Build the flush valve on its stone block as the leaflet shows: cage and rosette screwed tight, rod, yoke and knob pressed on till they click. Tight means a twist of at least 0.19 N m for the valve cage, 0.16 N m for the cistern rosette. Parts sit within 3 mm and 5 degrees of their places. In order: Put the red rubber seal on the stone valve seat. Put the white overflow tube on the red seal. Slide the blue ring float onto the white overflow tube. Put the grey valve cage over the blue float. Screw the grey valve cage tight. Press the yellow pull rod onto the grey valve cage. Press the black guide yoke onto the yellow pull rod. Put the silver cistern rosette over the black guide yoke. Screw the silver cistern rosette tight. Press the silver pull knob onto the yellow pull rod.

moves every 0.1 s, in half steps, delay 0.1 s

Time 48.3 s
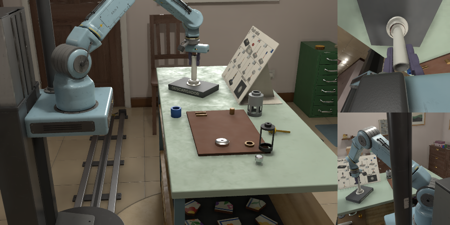C523 R528623684500600501592500460026e467530649

hold
hold
hold
hold
R497488501500500500518
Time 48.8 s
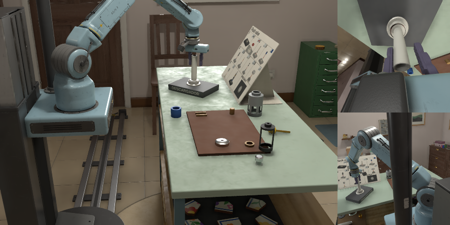C523 R528623684500600501592500460040e467530649

R496472501
R496452501
R498440499
R501448498
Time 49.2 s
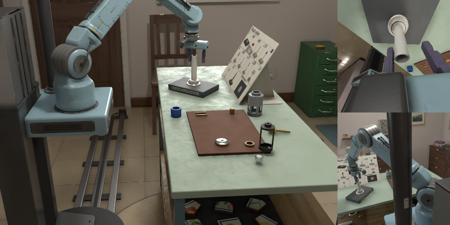C523 R527616685500600501592500460058e464526647

R498460493497500501500
R491480474492504506500
R484492451489508509500
R476506423485510514500
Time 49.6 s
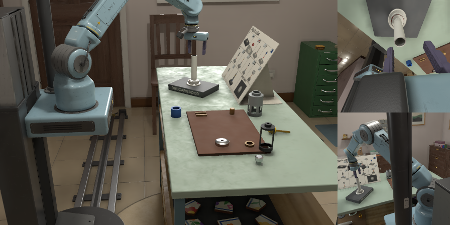C523 R526608681498600497591501458058e463523644

R469516404480512517500
R464522399478514518500
R465524397478514518500e501494490
R466526395476512518500e504498495
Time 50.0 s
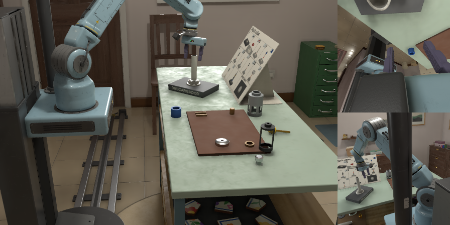C523 R519612661485597484586505449058e463520640

R466528395476512518500e508502494
R465528397476514518500
R465530397474512517500
R465532397474512515500
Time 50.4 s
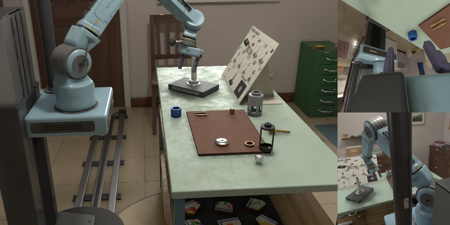C523 R512618638470591470580506440058e465521639

R467536398474512515500
R469540404475510513500
R472544416477508512500
R477548432482506509500e531540516
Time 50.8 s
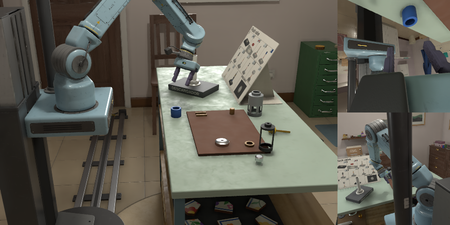C523 R504626617458580457574503433058e471526639

R485546453487504507500
R491538476492502504500
R497526491496502501500
R501514498
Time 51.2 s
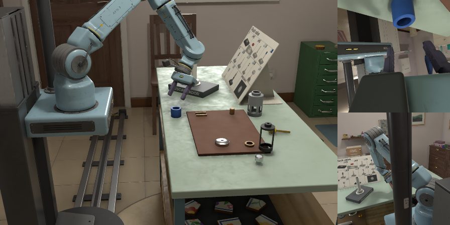C523 R501635608453574452572500430058e476533642

hold
R500500500
hold
hold
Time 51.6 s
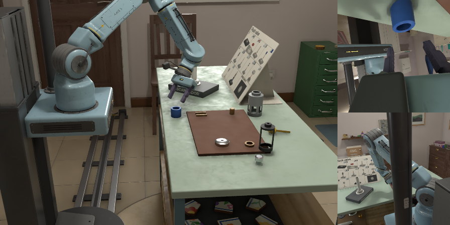C523 R501636608453574452572500430058e476533642

hold
R502514501
R503528499
R503540499
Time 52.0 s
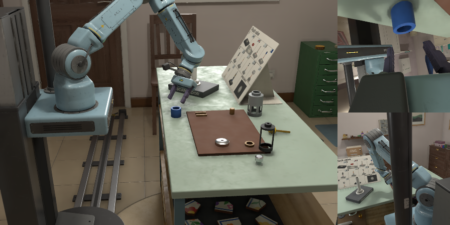C523 R502639608454574452572500430058e478536643

R500544500
R499544502
R500538500
R503526497
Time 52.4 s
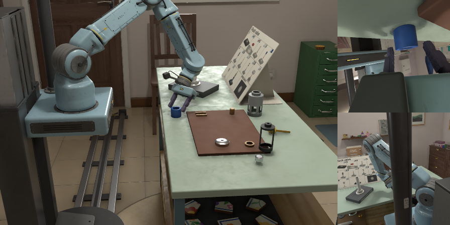C523 R502648608453574452572500430058e482542644

R506514495
R503506497
hold
hold
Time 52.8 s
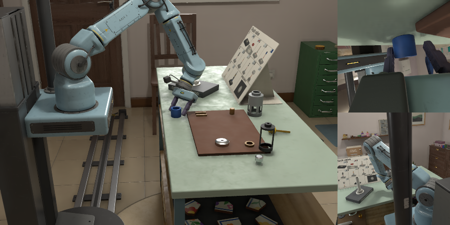C523 R502650608454574452572500430058e483544644

hold
R500500500500500500475
hold
hold
hold
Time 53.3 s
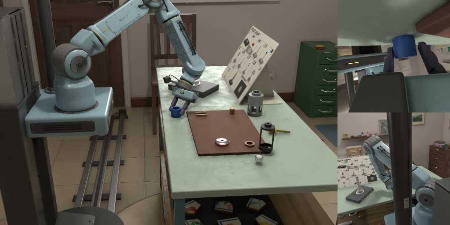C523 R502650608454574452572500430041e483544644

hold
hold
hold
R500500500500500500490
hold
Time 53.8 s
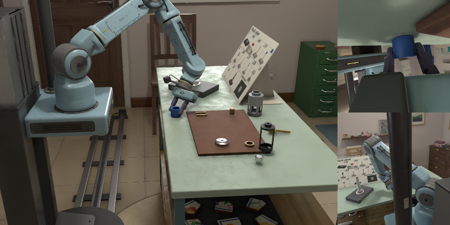C523 R502650608454574452572500430041e483544644

hold
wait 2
R500478500
R501454503502498501500
R504430514504492499500
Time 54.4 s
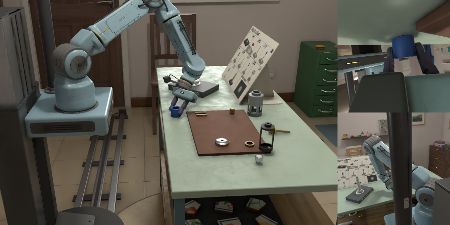C523 R503647608454574452572500430041e481540643

R509416530507484498500e448436499
R518412552510474495500
R522420570512464495500
R529432582512456495500
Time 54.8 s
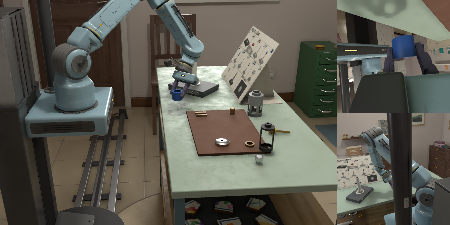C523 R505629616463579451581502442041e469526642

R531440589510452495500
R530450591508450494500
R534454594508446494500
R535454597504446495500
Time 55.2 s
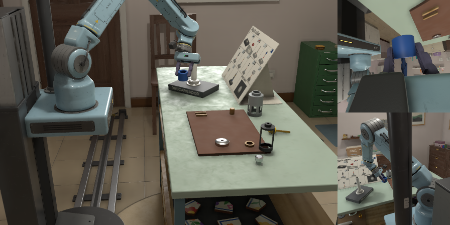C523 R512617635485583447597501475041e459520644

R533458596499446496500
R532460598495446494500e471510533
R534458599492444493500e474516538
R534462599489446495500e479522540
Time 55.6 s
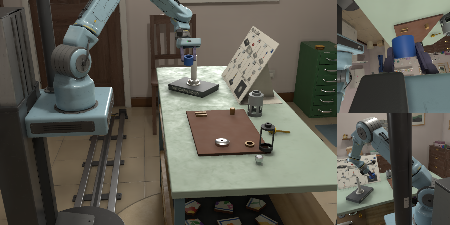C523 R520606659514582445598497522041e453522651

R534470594487450496500
R527484582484458497500
R524496566486464498500
R515510540490478497500
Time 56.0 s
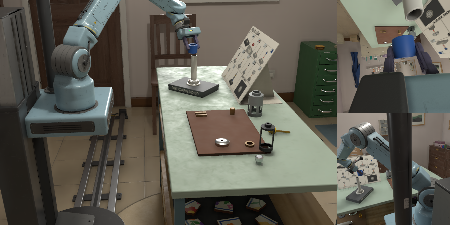C523 R526602676533576444587499550041e451529659

R505518516496490499500
R501514504
hold
R500500500
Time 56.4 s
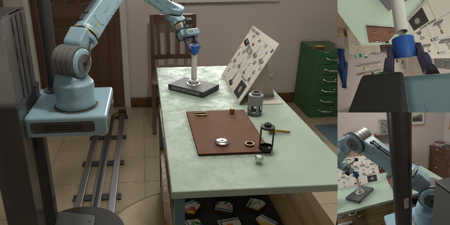C523 R527604679537574445583500556041e452531661

hold
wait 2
R502506501
R504512501
R502514501
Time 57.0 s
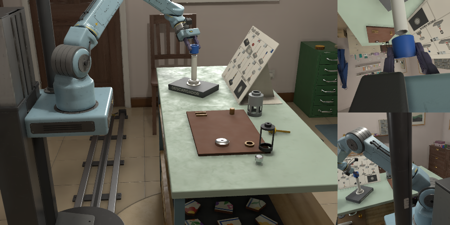C523 R527605680537574445583500556041e452532661

R500510500
hold
R500502500
hold
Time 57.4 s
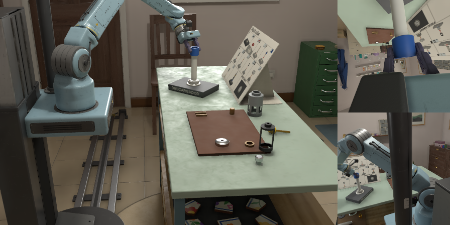C523 R527607680537574445583500556041e452532661

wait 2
R500502500
R500506500
R500508500
R500510500
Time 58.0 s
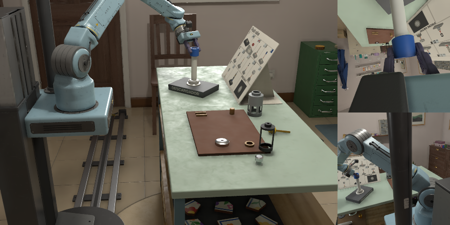C523 R527608680537574445583500556041e452532662

R500510500501500498500
R500508500
R500504500
hold
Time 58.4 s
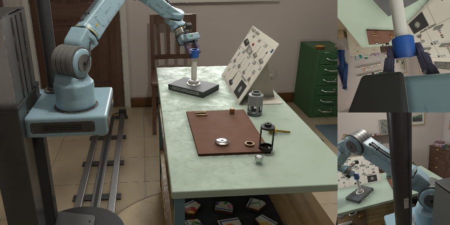C523 R527609680538574445583499556041e452533662

hold
hold
R500516500
R500534500
R500550500
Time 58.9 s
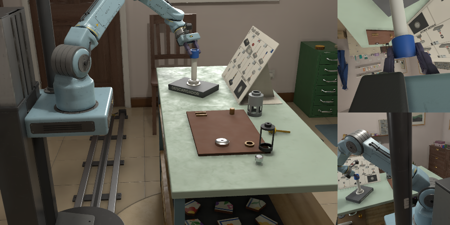C523 R527612680538574445583499556041e453535663

R500556500
R500560500
R500558500
R500560500
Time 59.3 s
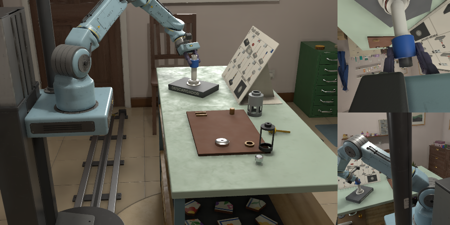C523 R527624680538574445583500556041e456541666

R500554500
R500544500
R500532500
R500520500
